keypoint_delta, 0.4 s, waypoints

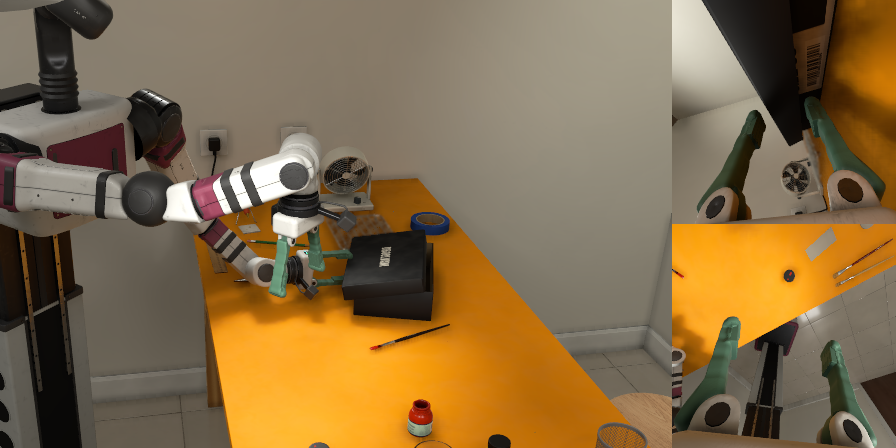R -42 659 1278, 0 100 0, -53 0 -85, 100. L 50 940 1876, 91 11 39, -10 99 -4, 52. Camera 1761, 1 40 92, 100 -3 0

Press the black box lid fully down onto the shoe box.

R500500500 L488500504501499499500499499
